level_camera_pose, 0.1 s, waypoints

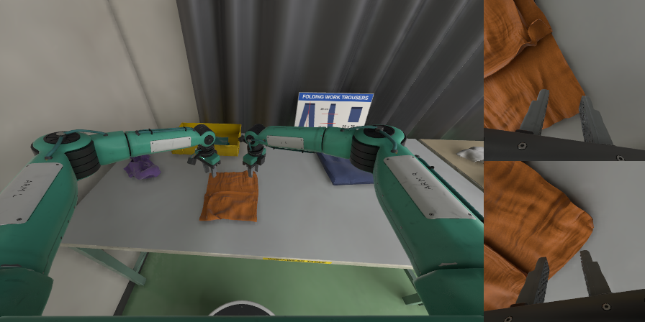R 57 566 545, 0 100 -1, 65 0 76, 40. L -149 563 538, 0 100 0, -78 0 62, 38. Base. Head 0 42. Camera 632, 0 67 74, 100 0 0
R514642386500600499565500576040 L463641385500600500422500562038 B500500500 E500500

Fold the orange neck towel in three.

R513644396500600500572500569040 L461644393500600500431500573038 E498500
